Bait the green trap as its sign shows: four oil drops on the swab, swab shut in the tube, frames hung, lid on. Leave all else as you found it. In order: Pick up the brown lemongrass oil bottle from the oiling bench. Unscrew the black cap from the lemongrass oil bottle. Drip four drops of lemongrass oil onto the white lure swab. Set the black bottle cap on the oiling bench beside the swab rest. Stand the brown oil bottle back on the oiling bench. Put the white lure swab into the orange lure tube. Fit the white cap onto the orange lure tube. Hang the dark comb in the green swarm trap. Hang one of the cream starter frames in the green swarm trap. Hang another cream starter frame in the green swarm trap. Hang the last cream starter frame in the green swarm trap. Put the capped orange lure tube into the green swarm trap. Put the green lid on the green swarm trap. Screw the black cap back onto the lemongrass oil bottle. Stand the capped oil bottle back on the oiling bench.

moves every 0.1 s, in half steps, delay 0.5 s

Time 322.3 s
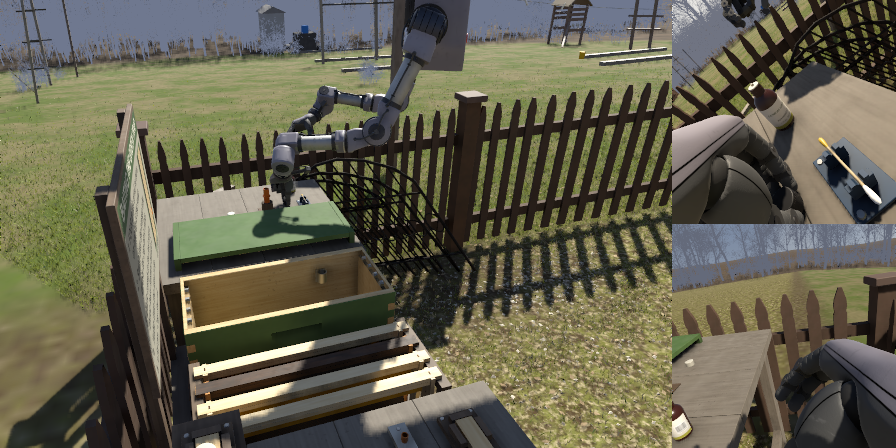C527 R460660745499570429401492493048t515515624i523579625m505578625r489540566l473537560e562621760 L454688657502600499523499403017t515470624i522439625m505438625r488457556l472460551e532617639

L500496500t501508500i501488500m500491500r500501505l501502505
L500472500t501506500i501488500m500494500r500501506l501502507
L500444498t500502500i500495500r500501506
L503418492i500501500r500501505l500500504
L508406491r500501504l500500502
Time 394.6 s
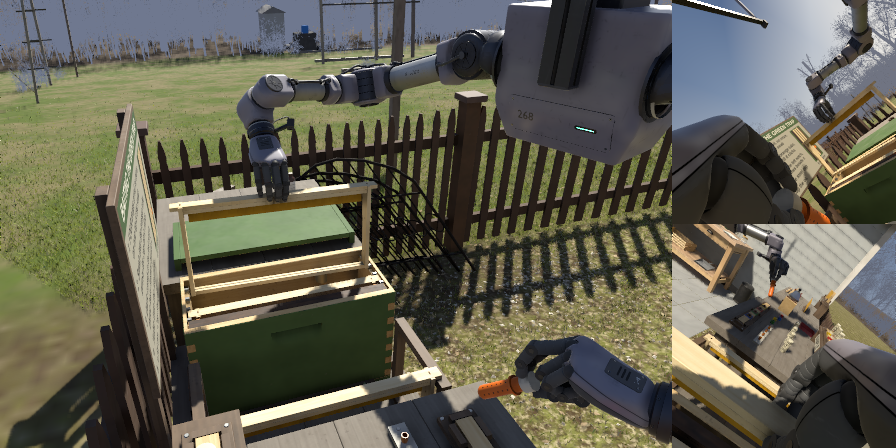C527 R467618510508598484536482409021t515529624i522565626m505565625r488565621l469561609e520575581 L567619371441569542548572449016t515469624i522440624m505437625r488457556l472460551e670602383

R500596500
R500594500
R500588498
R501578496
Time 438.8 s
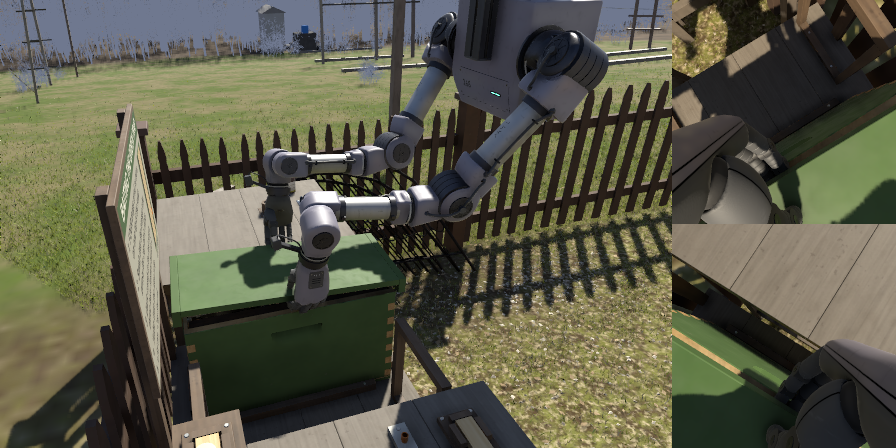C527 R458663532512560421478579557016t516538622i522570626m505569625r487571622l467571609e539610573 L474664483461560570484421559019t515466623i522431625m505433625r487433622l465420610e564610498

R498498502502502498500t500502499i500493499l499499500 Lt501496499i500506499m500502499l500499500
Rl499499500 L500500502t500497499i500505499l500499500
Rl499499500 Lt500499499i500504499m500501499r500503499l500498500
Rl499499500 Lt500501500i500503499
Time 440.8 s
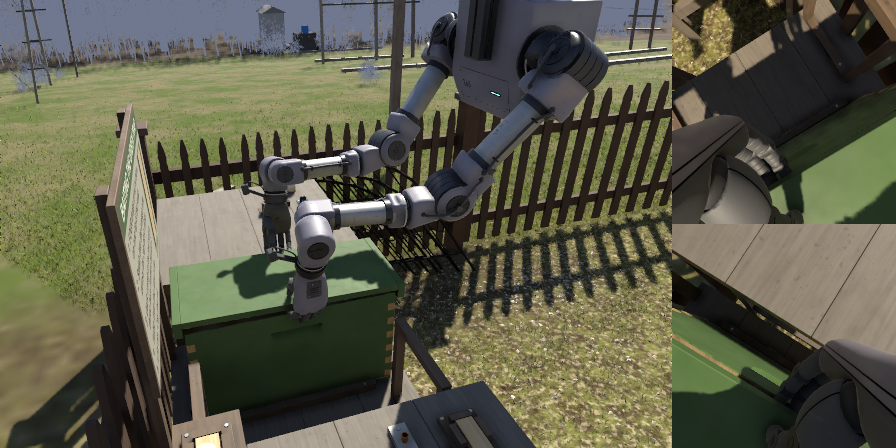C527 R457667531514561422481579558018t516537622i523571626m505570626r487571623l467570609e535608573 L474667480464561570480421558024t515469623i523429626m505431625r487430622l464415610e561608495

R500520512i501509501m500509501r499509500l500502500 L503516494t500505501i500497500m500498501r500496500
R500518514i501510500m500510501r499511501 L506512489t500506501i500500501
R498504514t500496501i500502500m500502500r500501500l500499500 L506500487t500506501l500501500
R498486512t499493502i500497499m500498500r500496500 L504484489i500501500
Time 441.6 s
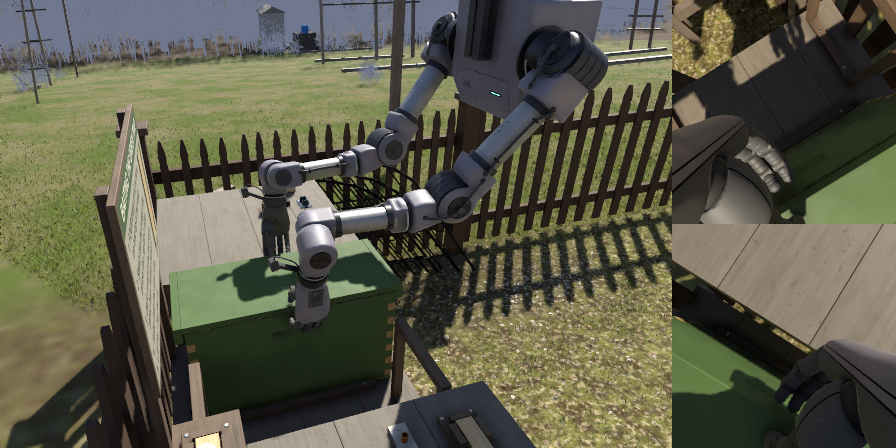C527 R455671535513561422480579558031t516532622i523578626m505578625r486579622l466574609e534608576 L475671476464561570480421558033t514476624i523428626m505428625r487427622l465418610e562608492

R507502483t500498500m500498500 L496498513l501503500
Ll501503500
R504498490m500497501 L500496500l501503500
R499486504m500496501 L504484490m500501500
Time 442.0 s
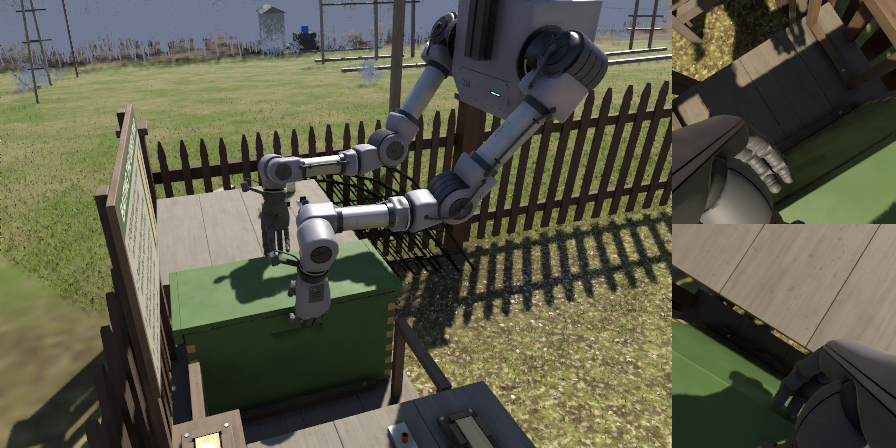C527 R455667535513561422480579559035t515523624i523573626m505574625r487573622l466574609e535609575 L475667477464561570480421558036t515478624i523428625m505428625r487427622l465420609e562609493

R495470515 L508470479l501503500
R492450521 L509450473
R495440519m500500499 L506440479
R496460511m500501500 L502460488
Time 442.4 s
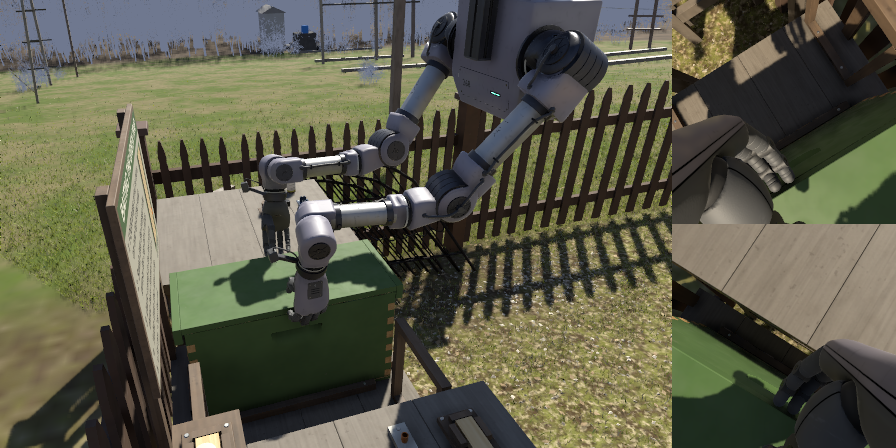C527 R456667534513562423480578559037t515522624i523573626m505575625r487573622l466574609e535609574 L474667478464562570480422559037t515479624i523428625m505426626r487428622l466424609e562608494

hold
Rm500501500 L502500502
hold
R502500500500496502500 L502500500500504500500
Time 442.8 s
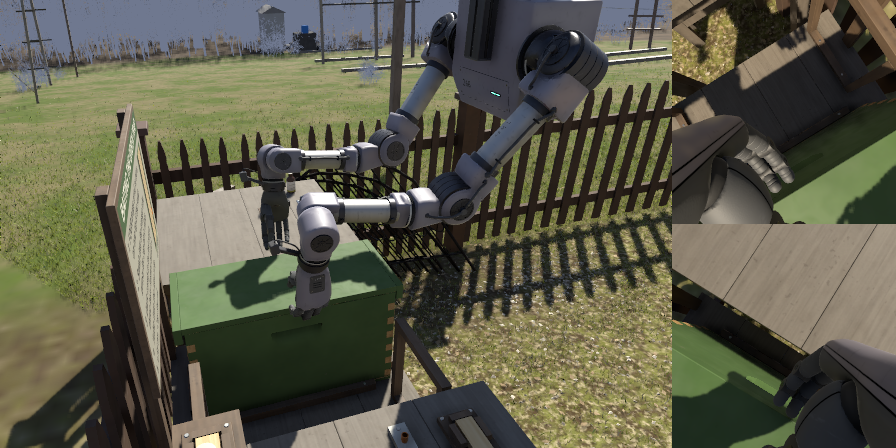C527 R455657537513561422480579559035t515521624i523573626m505571626r487573622l466574609e535609576 L476657474463561570480421559036t515479624i523428625m505428625r487428622l466427609e563609492

R508498501494486509500 L508498499499516504500
R516498503487476514500 L514494498499528508500
R520498503485472518500 L520494501500534510500
R520498503486472520500 L520494501500536512500
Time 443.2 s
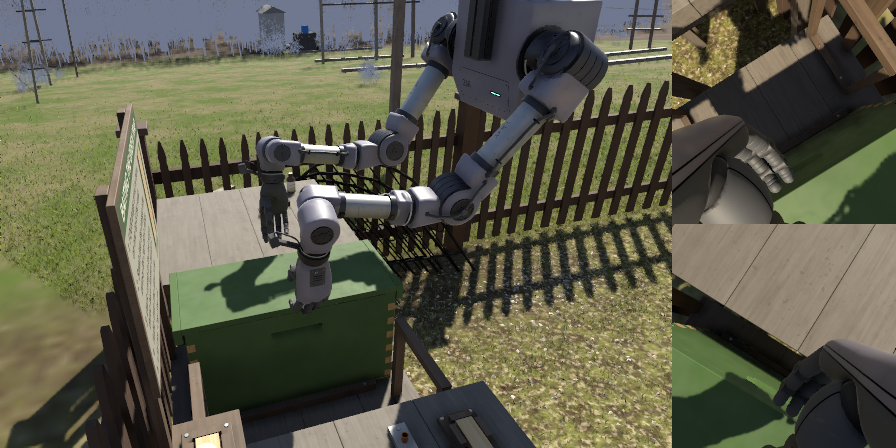C527 R455655538513561422481579558036t515521624i523573626m505572625r487573622l466574609e535609576 L476655474464561570480421558036t515479624i523428625m505428625r487428622l466427609e563609492

R520496501486472520500 L518494501498534512500
R518496501486472520500 L518494501498534512500
R518496503488474522500 L518494503498534512500
R520496503488474524500 L518494501498534512500
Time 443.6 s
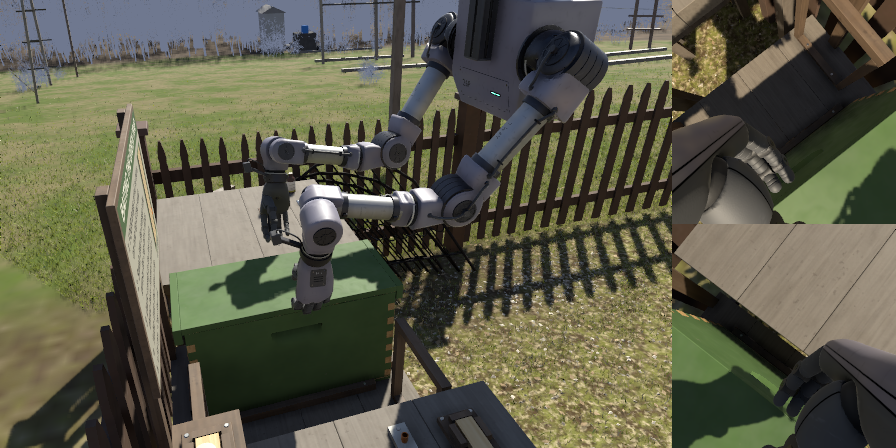C527 R458655538520557420465580549036t515521624i523573626m505572625r487573622l466574609e539613579 L479654474474560575495421561036t515479624i523428625m505428625r487428622l466427609e565610490

R522498502490474525500 L518494501498534512500
R520496501490474525500 L518492503498534514500
R520496501490476525500 L518492503498532514500
R520496503492476525500 L518494503496534513500
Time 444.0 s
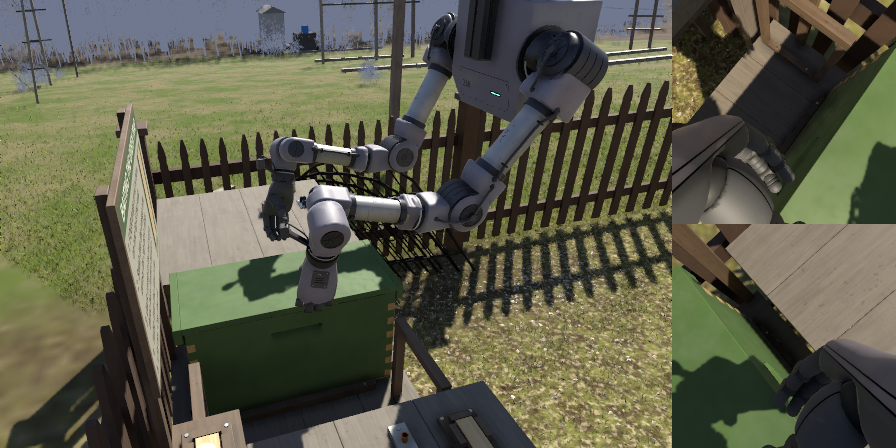C527 R462654538527554420444576532036t515521624i523573626m505572625r487573622l466574609e544617584 L484653474488560579517423561036t515479624i523428625m505428625r487428622l466427609e568612489

R520496503492478525500 L518494503496532513500
R520496501491478527500 L516492503496532513500
R522496502493478527500 L518494503498534514500
R520494501493478529500 L518494503498534514500
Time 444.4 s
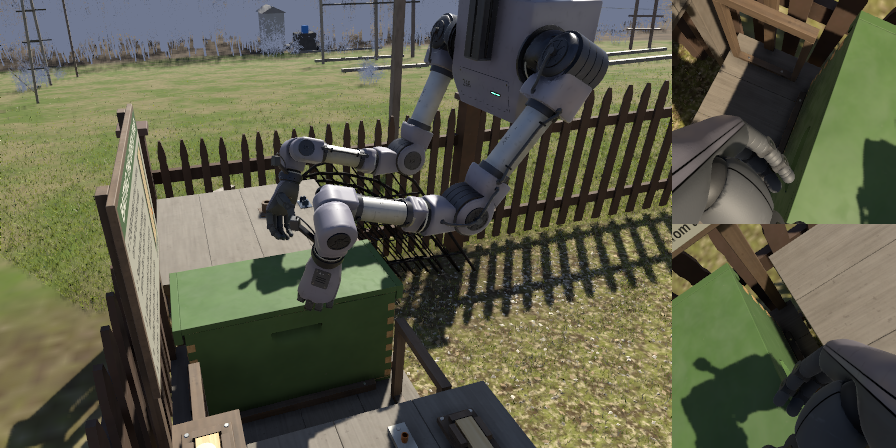C527 R467653539533554422424564512036t515521624i523573626m505572625r487573622l466574609e551620588 L489651475504561579542427554036t515479624i523428625m505428625r487428622l466427609e570613487

R520494501493480529500 L518492503496532513500
R522496502493480529500 L517492505496532513500
R524496502495480530500 L517494505496532513500
R522494502495482530500 L518494503496532513500
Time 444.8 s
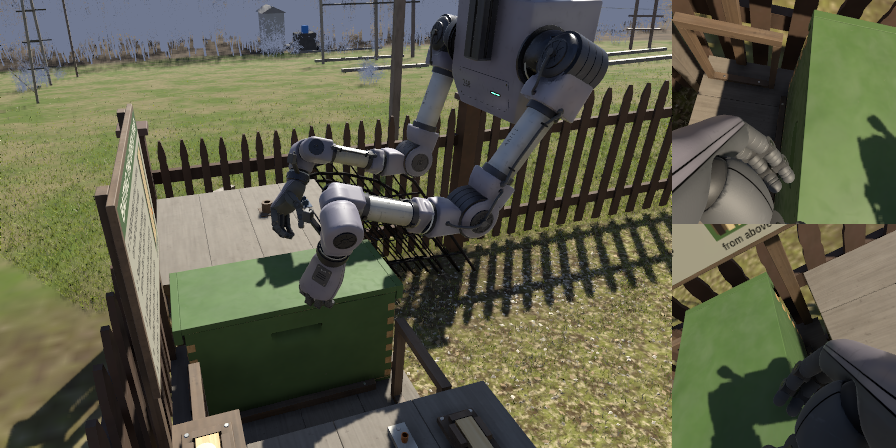C527 R472652539535557425412547495036t515521624i523573626m505572625r487573622l466574609e557623592 L493650475517565574562434543036t515479624i523428625m505428625r487428622l466427609e573615487

R522494502494482532500 L520492503495532515500
R524496502496482532500 L519492505495532515500
R524496502496484532500 L517494505495532515500
R520496501497486530500 L517494505495532515500
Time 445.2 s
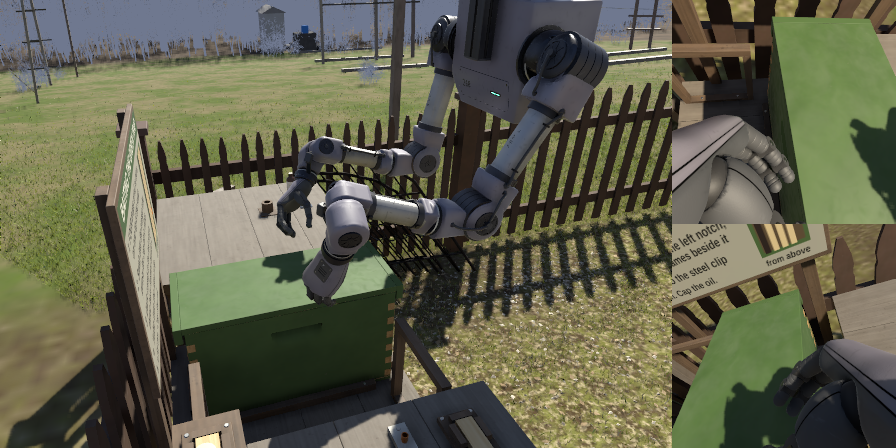C527 R476651540533561428406529481036t515521624i523573626m505572625r487573622l466574609e563625595 L497649476526569568576442530036t515479624i523428625m505428625r487428622l466427609e575616486

R512498502497492518500 L519492505495532515500
R504498501 L519492505493532515500
L518492503493532515500
L519492505495532515500
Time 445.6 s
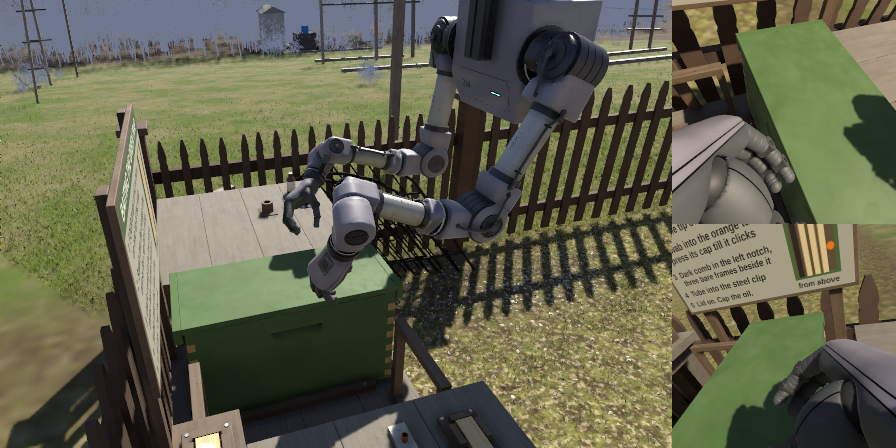C527 R481650540527566430405505468036t515521624i523573626m505572625r487573622l466574609e570626599 L501648477533575558587452512036t515479624i523428625m505428625r487428622l466427609e577617486

L519494505495532515500
L519494505493532515500
L520492503493530515500
L517494505496528513500
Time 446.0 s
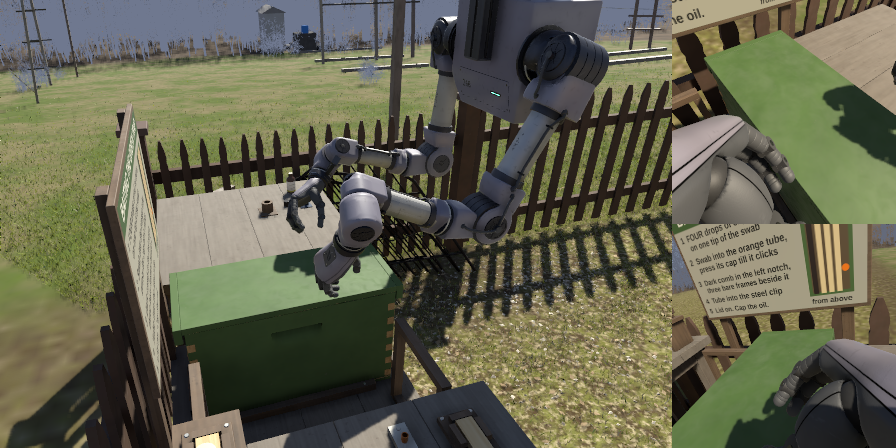C527 R482650540524567430406497465036t515521624i523573626m505572625r487573622l466574609e573626600 L505646477536581545593463492036t515479624i523428625m505428625r487428622l466427609e580618487

L510496502499518508500
L502498500
L500500500500500500500
hold
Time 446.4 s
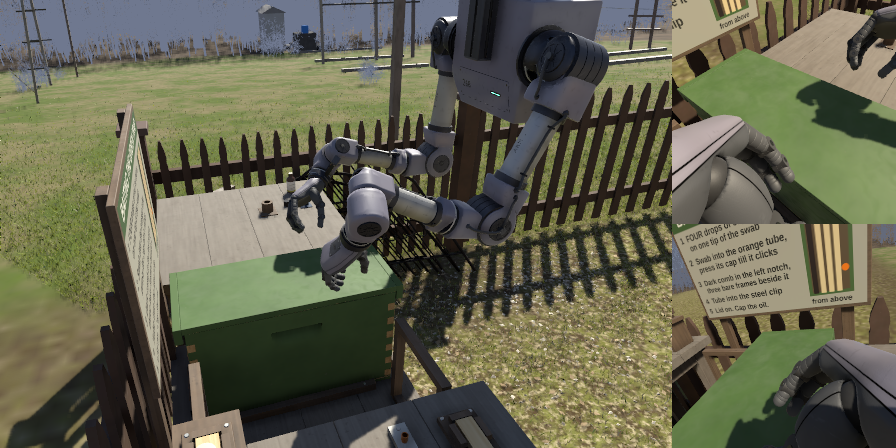C527 R482650540524567430406497465036t515521624i523573626m505572625r487573622l466574609e572626600 L510645478536588533592473472036t515479624i523428625m505428625r487428622l466427609e583620488

hold
Rt500496501i500505501m500503501r500498499
Rt499485502i502516502m500512502r501484492l502492499
Rt500474501i502523501m500523502r502472475l505473488
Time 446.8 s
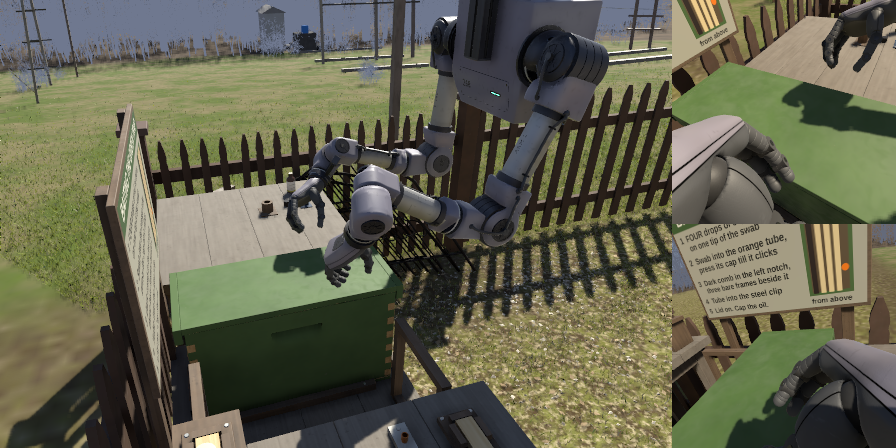C527 R482650540524567430406497465036t515521624i523573626m505572625r487573622l466574609e572626600 L511645478535589529590476465036t515479624i523428625m505428625r487428622l466427609e584620488

Rt500471498i502523499m500529500r502471457l507465469
Ri502518497m500523498r501483455l505473459
Rr500494470l501490463
Rt500496499r500499487
Rr500500495
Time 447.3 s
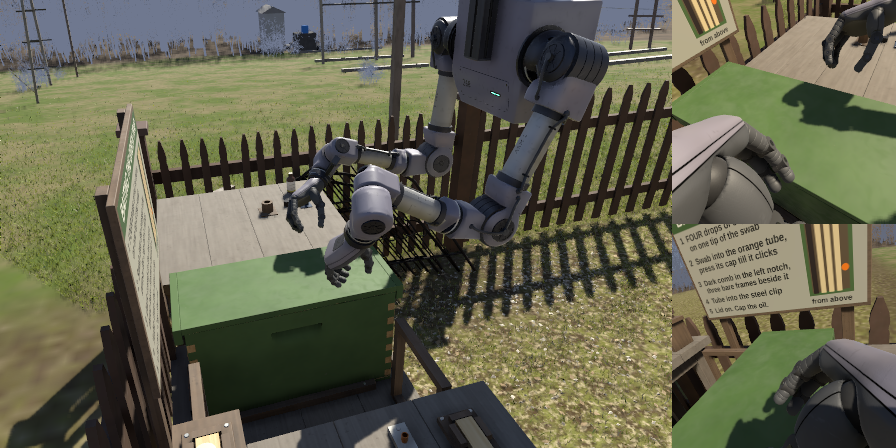C527 R482650540524567430406497465053t515513626i524583628m505579627r488564618l467569609e573626600 L511645478535589529590476465036t515479624i523428625m505428625r487428622l466427609e584620488

Rl500500497
Lt499504501i501494501m500497500r500501499
Lt499515502i501486502m500488502r501515492l502508499
Lt500526501i502474501m500476502r502527476l505525489
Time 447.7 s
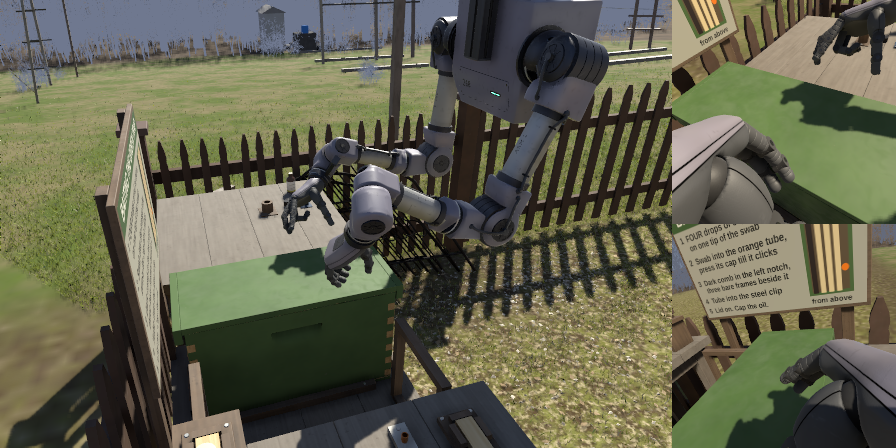C527 R482650540524567430406497465096t515489623i526603625m505606626r489540569l473537565e573626600 L511645478535589529590476465036t515479624i523428625m505428625r487428622l466427609e584620488

Lt500528498i502475499m500471500r502529457l507534470
Lt501520497m500477498r501517455l505527456
Li501491498r500505472l502511465
Lr500501490
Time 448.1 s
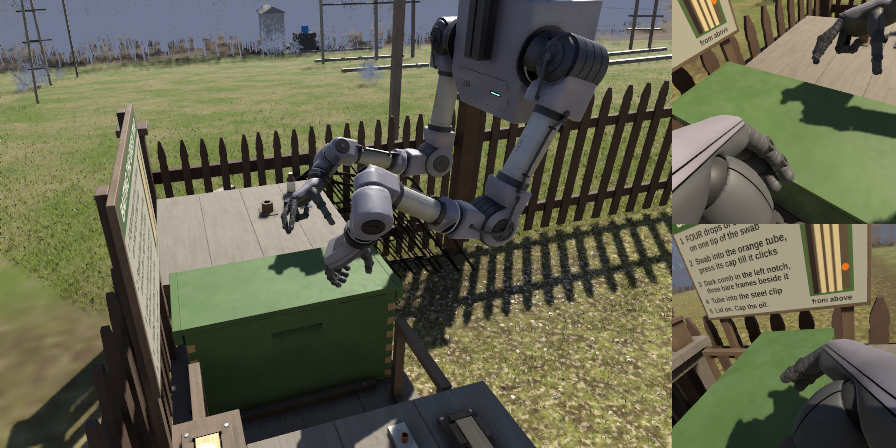C527 R482650540524567430406497465096t515488623i526604625m505606625r489540566l473538559e573626600 L511645478535589529590476465045t515483625i523422626m505424626r487431620l467428609e584620488

Lr500500495l500501494
Ll500500496 B500499500
B501495496
Ll500499498 B503487491
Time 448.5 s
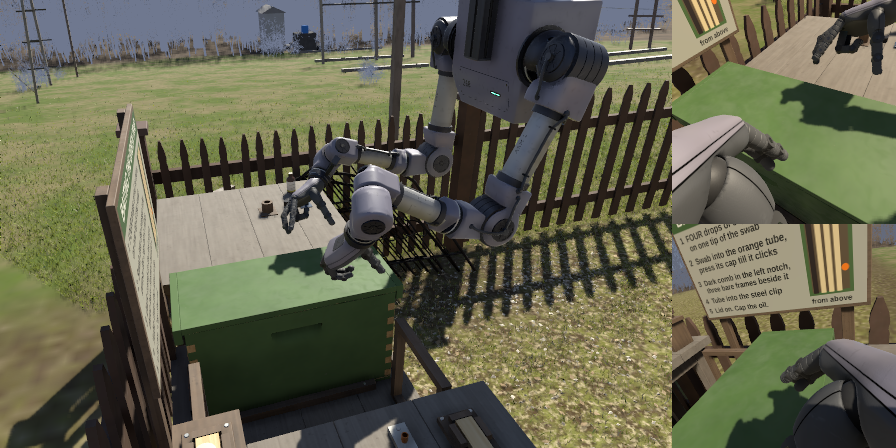C527 R482650540524567430406497465096t515488623i526604625m505606625r489540566l473538559e573626600 L511645478535589529591476465096t515511623i526397625m505395626r489460571l473463568e584620488

B504477484
B505468478
B507460473
B508454468
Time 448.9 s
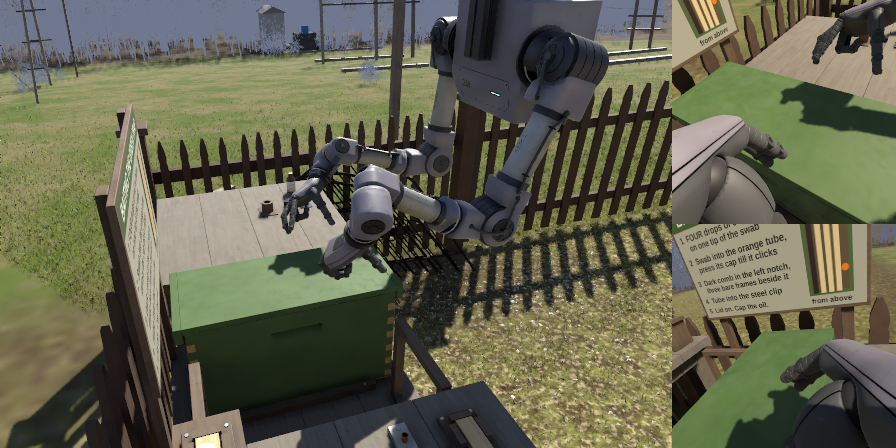C527 R482650541524567430406497465096t515488623i526604625m505606625r489540566l473537559e572626601 L511645478535589529590476464096t515512623i526396625m505394625r489460566l473463560e583620488

B509447463
B509442460
B510437457
B510433453
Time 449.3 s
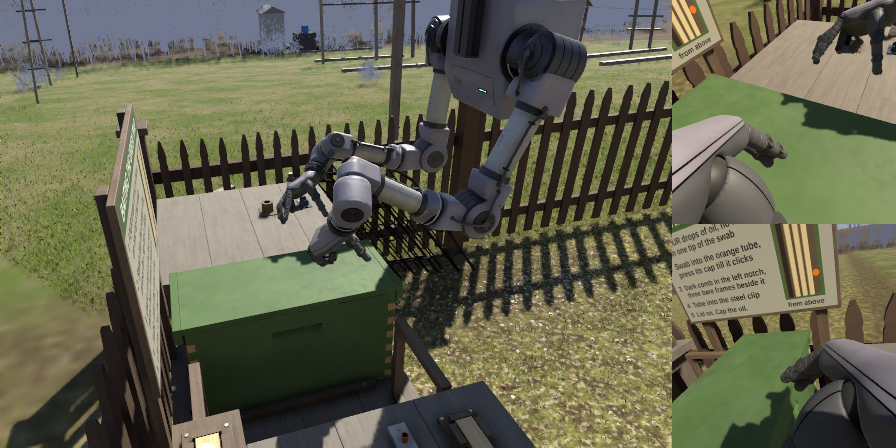C527 R475650561520567429404497471096t515488623i526604625m505606625r489540566l473537559e569626614 L500645496537589527588476459096t515512623i526396625m505394625r489460566l473462560e573620501

B510432452
B511431452
B511430452
B510434454
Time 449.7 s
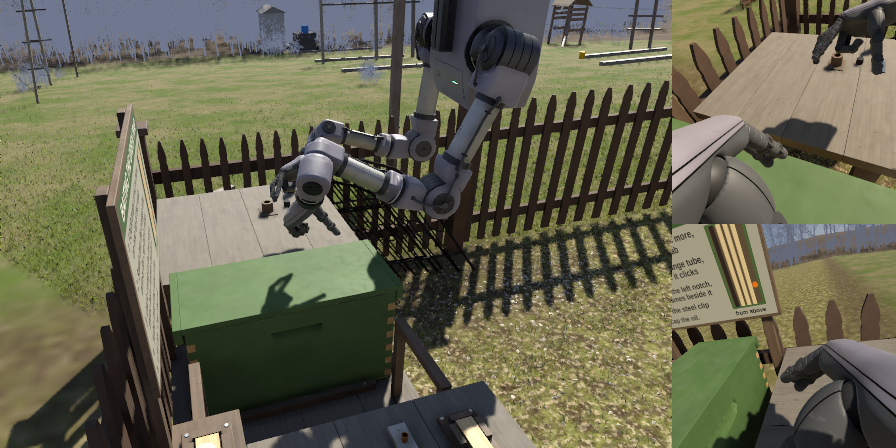C527 R466650598511567427401497483096t515488623i526604625m505606625r489540566l473538559e565626641 L482645532540589522582476449096t515512623i526396625m505394625r489460566l473462560e556620528

B509437456
B509441459
B509446463
B508453467
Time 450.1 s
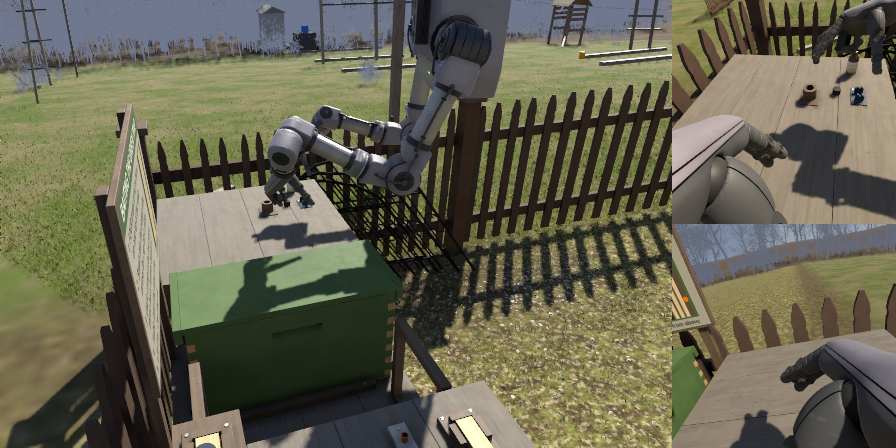C527 R460650646500567426400497497096t515488623i526604625m505606625r489540566l473538559e565626673 L467645578542589516574476437096t515512623i526396625m505394625r489460566l473462560e539620563

B507459471
B506466476
B504475483
B503483489
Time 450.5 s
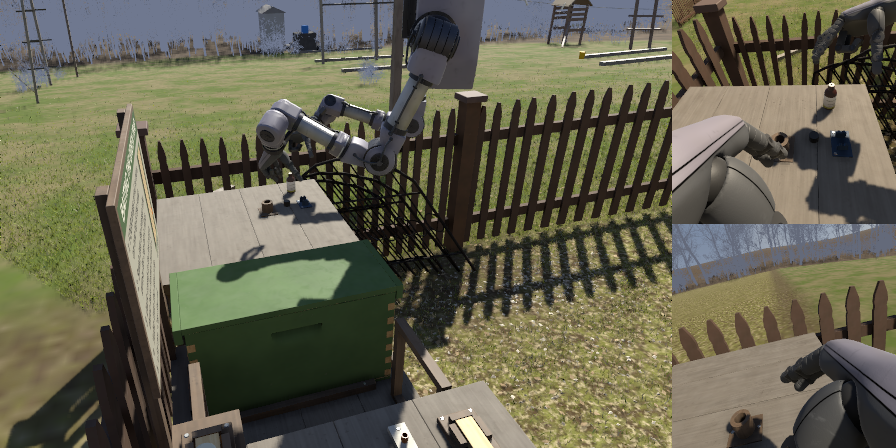C527 R461650688491567427401497510096t515488623i526604625m505606625r489540566l473538559e569626701 L460645619544589511566476428096t515512623i526396625m505394625r489460566l473462560e529620596

B502493495
hold
hold
hold
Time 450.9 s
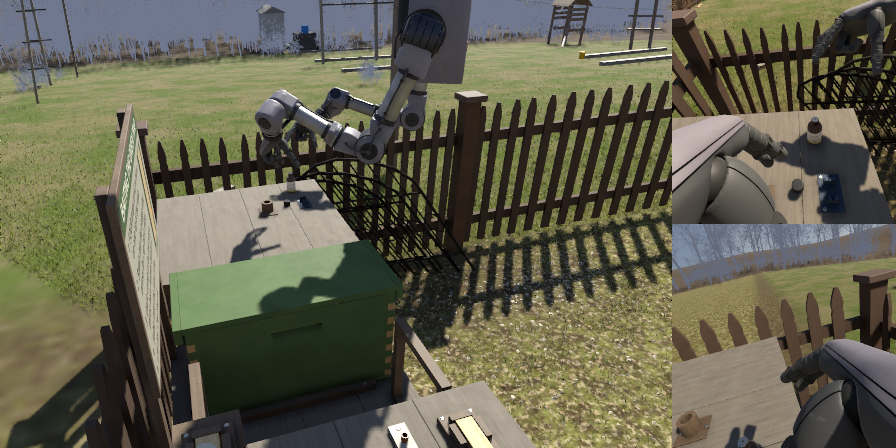C527 R464650712485567427402497517096t515488623i526604625m505606625r489540566l473538559e573626717 L458645643545589507560476424096t515512623i526396625m505394625r489460566l473462560e525620615

hold
hold
hold
R497514495494496501500t500503501i500498501m500497500 L499518506503512507500t500498501i500502500m500503500
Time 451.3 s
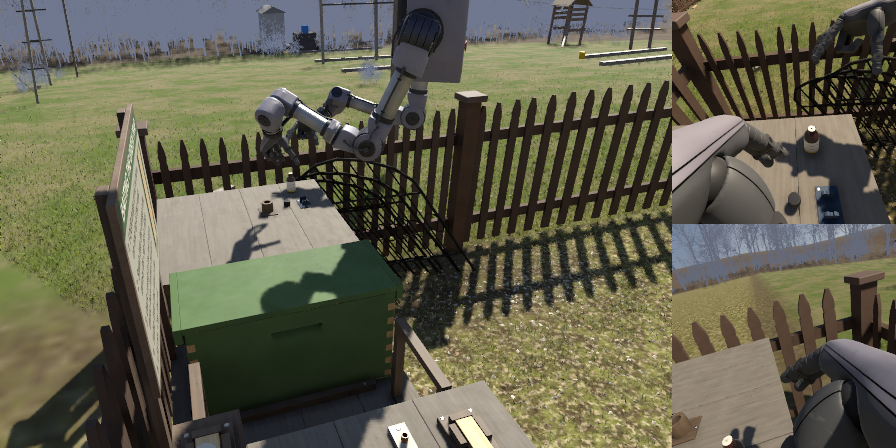C527 R465650714485567427402497518096t515488623i526604625m505606625r489540566l473538559e573626719 L457645645545589507560476423096t515512623i526396625m505394625r489460566l473462560e525620617

R494528489487492502500t500506501i499494500m500494500 L498534514504524513500t500494501i499506500m500506500
R492534488486492502500t500509501i499491500m500491500 L497542518505528517500t500491501i499509500m500510500
R490534486486494502500t500510501i499490500m500489500 L497542518505528517500t500489501i499508499m500511500
R489538484483494503500t500510500i499490500m500489500 L497544516505528517500t500489500i499508499m500511500
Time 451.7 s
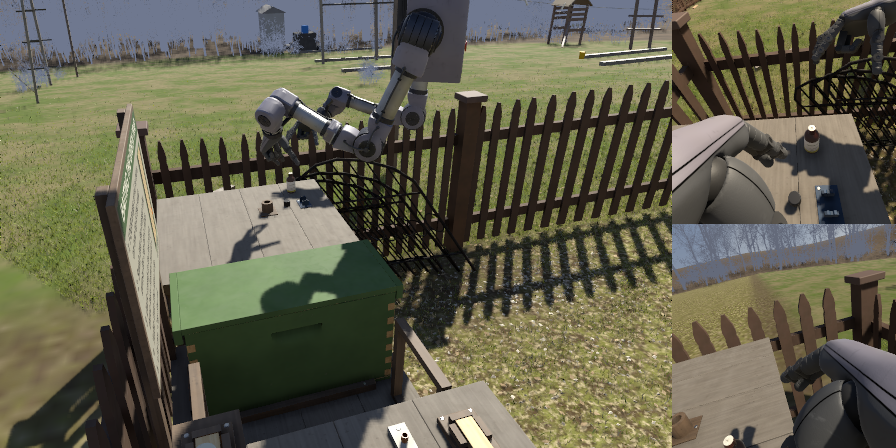C527 R465650714485567428402497518096t515488623i526604625m505606625r489540566l473538559e573626719 L457645646545589507560476423096t515512623i526396625m505394625r489460566l473462560e525620617

R489542482481496503500t500511500i499490500m500489500 L497542516503526519500t500492500i499509500m500511500
R491546482480500500500t500511500i499489500m500489500 L497544516503528519500i499510500m500511500
R491546480480502500500t500510500i500496500m500490500 L499544516505528519500t499498498i499511500m500511500
R491544480481502503500t500504500i500496500m500495500 L497540516505526519500t499495500i499511500m500511500
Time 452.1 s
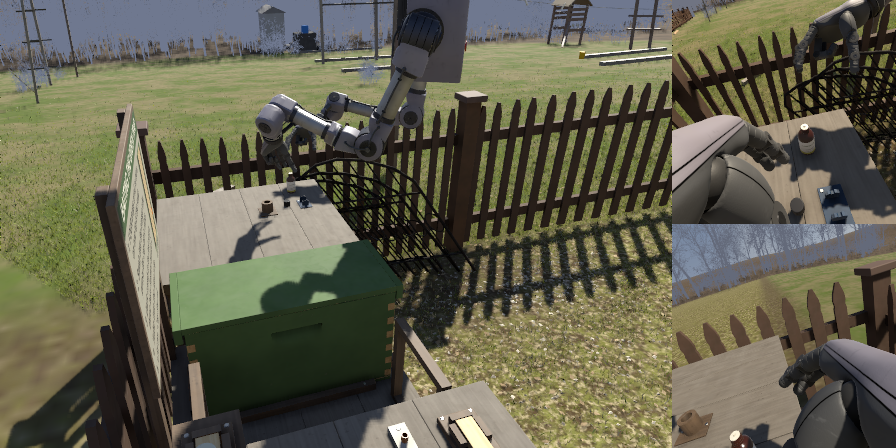C527 R463656711488559420401498513084t515497624i525594625m505597625r489540566l473538559e571626723 L456653649536593503546485412085t515505624i525406626m505403625r489460566l473462560e526620619

R489544482481504503500t500503500m500497500 L497542516505526519500t500492500i499510500m500511500
R491540484486508500500t500502500i500497500m500498500 L497542516503526519500t500490500i500505500m500505500
R493536484488508500500t501513499i499493499m500493499r500500498l500500498 L498544514503528519500t500489500i500503500m500504500
R495534485488508500500t500501500i500499500m500499500r500499500l500500501 L498542514503526519500t500499500m500501500
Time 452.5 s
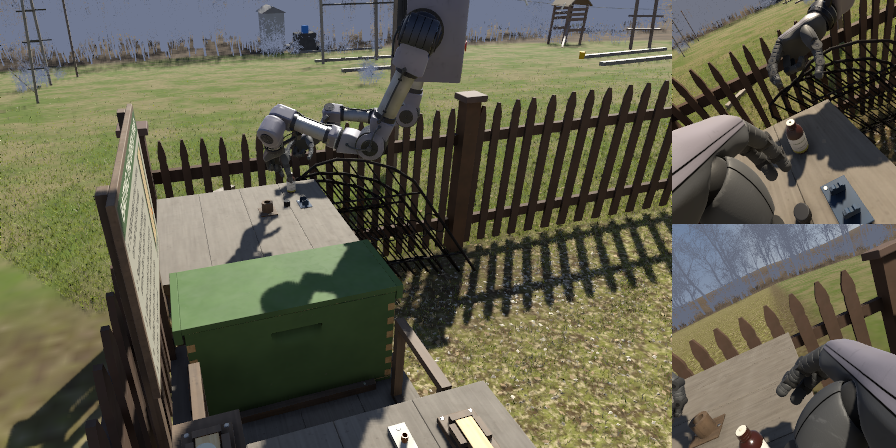C527 R461665707489547412401498512059t515509625i524582626m505584625r489540566l473537559e567625725 L455663652523597499528493404064t515496624i524418625m505417625r489460566l473462560e527621622

R494530487490508498500t500499500i500501500r500500501l500500501 L498538514503524519500t501491499i499507499m500507499r500500499l500500499
R495518493494506499500r500500501l500500501 L500524510502514513500t500499500i500501500m500501500r500501500
R500506498 L500508502501504504500t500496500
Lt500495500i500501500m500501500
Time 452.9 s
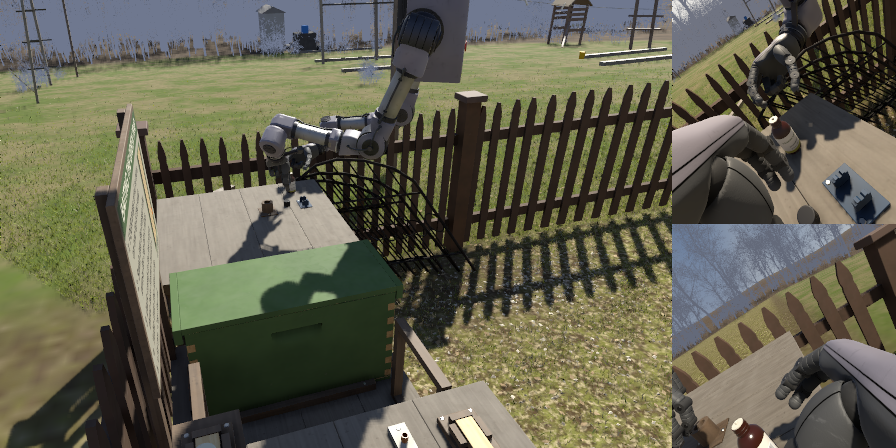C527 R459674703484536408401499516050t515514624i523579625m505579625r489540566l473538559e562624725 L454672655509600499508498400045t515486624i523426625m505426625r489460566l473462560e528620624

Lt501483497i499507499m500507498r500500498l500500498
L500498500t500498500i500499500m500499500r500499500l500500501
Ll500500501
R498504487 L500510500r500500501
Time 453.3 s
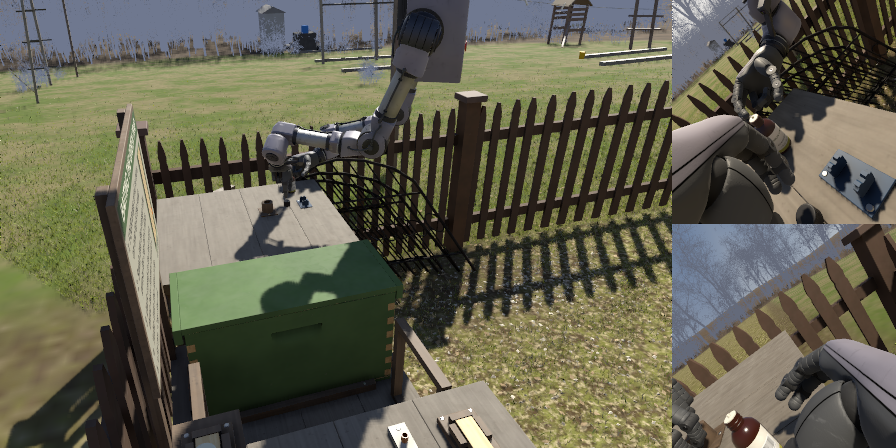C527 R458678701481531407402500520051t515514624i523580625m505580625r489540566l473538560e559624725 L454678658500600500497500400038t515482624i523429625m505429625r489460566l473462559e528620625

R491512468 L500528498
R488516455 L501538496
R488514453 L500538498
R493512460t500504500i500496500m500496500 L500532502t500496500i500503500m500503500
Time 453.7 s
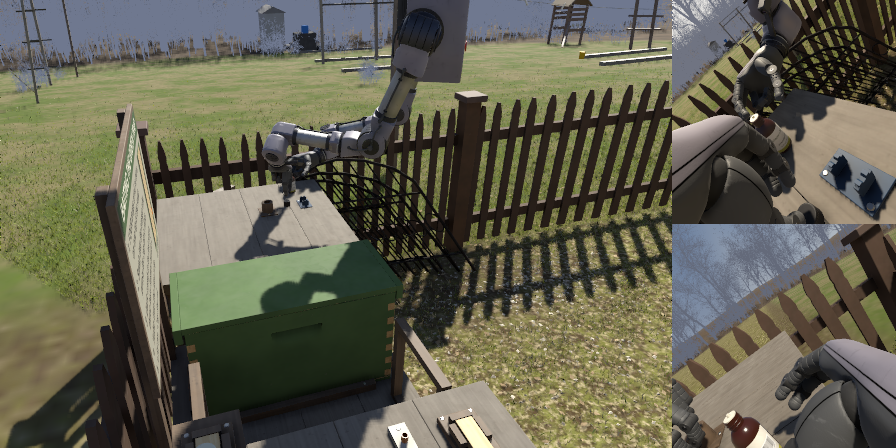C527 R458678701481531407402500520052t515513624i523580625m505580625r489540566l473537559e559624725 L454677657500600500497500400030t515475624i523430625m505430625r489460566l473462559e528620625

R495508469t500506500i500495500m500495500 L500524502t500495500i500504500m500505500
R495502483m500495500 L500514500t500495500i500504500
R497500491t500505500i500495500m500495500 Lt500496500i500504500m500505500
Rt500504500i500495500m500495500 L500502500t500496500i500504500m500505500
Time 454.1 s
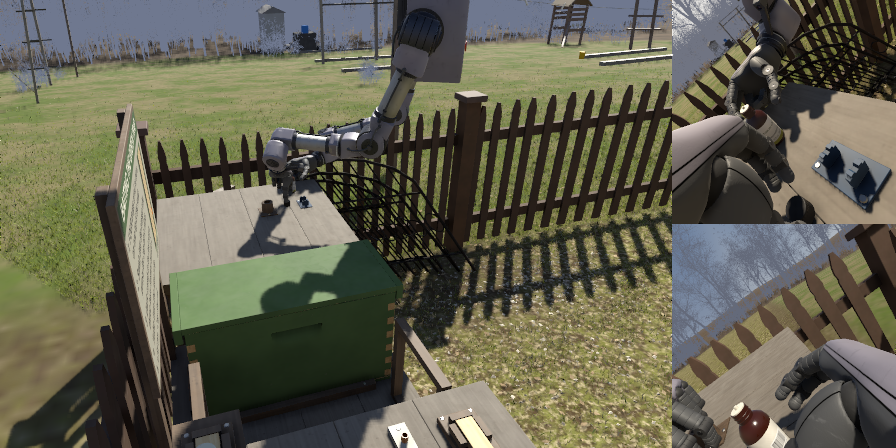C527 R456681693481531407402500520052t515513624i523580625m505580625r489540566l473537559e556623721 L454684657500600500497500400035t515478624i523428625m505428625r489460566l473462560e527620624

Rt500504500i500495500m500495500 Lt500496500i500504500
Rt500504500i499495500m500495500 Lt500496500i500504500m500505500
Rt500504500i499495500m500495500 Lt500501500i500504500m500500501
Rt500505500i499495500m500495500 Li500505500
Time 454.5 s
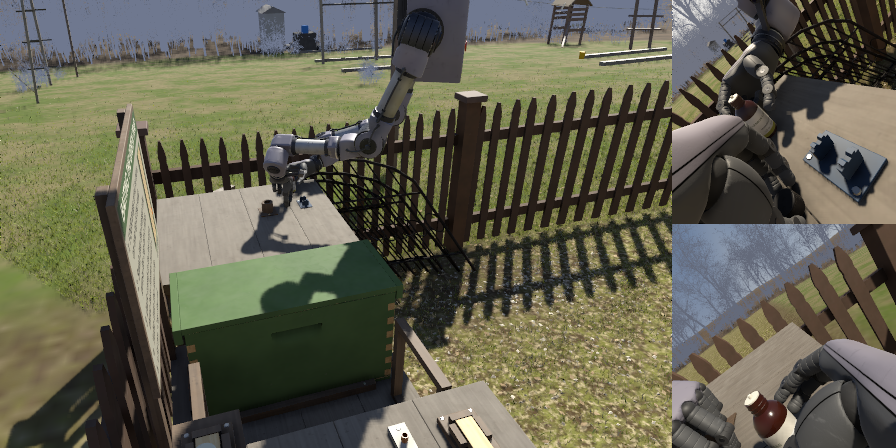C527 R455682688481531407402500520041t515519625i523575625m505574625r489540566l473537559e554622718 L454688657500600500497500400026t515473624i522432625m505433625r489460566l473462560e526620624

Rt499500500i499494500m500500499 Li500505500m500499500
Rt501515496i499493498m500494497r500500499l500500499 L500488500t501485496i500505498m500507497r500500499l500500499
Rt502529490i499487495m500487494r500500497l500500497 L500468500498502500500t502474492i499508497m500512495r500500497l500500497
R502488502t504541483i499482493m500482493 L498442502504500503500t502479494i500505497m500509496
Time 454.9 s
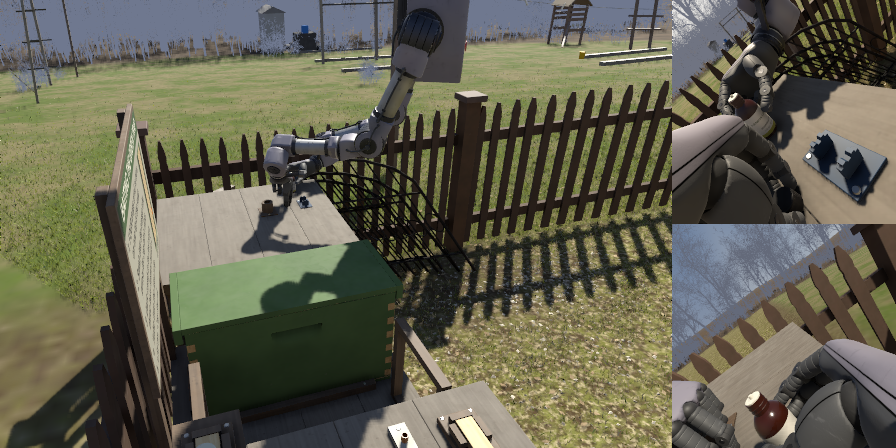C527 R455682688481531407402500520031t515523625i522569626m505569626r489540566l473537559e554622718 L454688657500600500497500400019t515471625i522437625m505437626r489460566l473462560e526620624

R501466506t504538484i498481493m500482493r500500497 L495420505510494510500t502479493i499509497m500511496r500500497
R499440508i498480493m500481492r500500497l500500498 L493412507517490517500t503476491i499511496m500513494r500500497l500500498
R496416511t506537485m500480492l500500498 L488416510523486518500t503473489i499513495m500515493l500500498
R483402517505500507500r500500497l500500498 L481428513527484519500t504469486i499515494m500517492r500500497l500500498
